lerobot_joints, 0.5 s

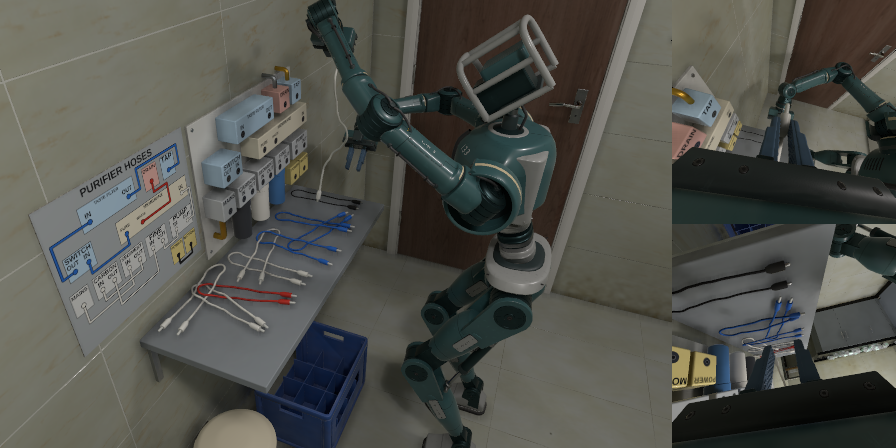R joints 86 51 -89 91 128 -61 119, 497 -122 987, -2 74 -68, -100 -1 2, 28. L joints 125 10 -79 41 137 -89 -37, 507 -27 1375, 4 -75 -66, -100 -5 0, 13. Torso joints 376. Base. Camera -12 1299 1763, 31 -77 -56, -93 -38 1
{"right_j1.pos": 86.1, "right_j2.pos": 50.6, "right_j3.pos": -88.7, "right_j4.pos": 91.5, "right_j5.pos": 128.2, "right_j6.pos": -61.0, "right_j7.pos": 119.3, "right_grip.pos": 26, "left_j1.pos": 125.2, "left_j2.pos": 9.9, "left_j3.pos": -79.5, "left_j4.pos": 41.1, "left_j5.pos": 137.3, "left_j6.pos": -89.4, "left_j7.pos": -37.4, "left_grip.pos": 12, "t1.pos": 376.0, "forward.pos": 0.0, "left.pos": 0.0, "turn_left.pos": 0.0}

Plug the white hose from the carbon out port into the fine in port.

{"right_j1.pos": 86.1, "right_j2.pos": 50.6, "right_j3.pos": -88.7, "right_j4.pos": 91.5, "right_j5.pos": 128.2, "right_j6.pos": -61.0, "right_j7.pos": 119.3, "right_grip.pos": 26, "left_j1.pos": 125.2, "left_j2.pos": 9.9, "left_j3.pos": -79.5, "left_j4.pos": 41.0, "left_j5.pos": 137.3, "left_j6.pos": -89.5, "left_j7.pos": -37.4, "left_grip.pos": 0, "t1.pos": 376.0, "forward.pos": -0.2, "left.pos": 0.1, "turn_left.pos": 0.0}
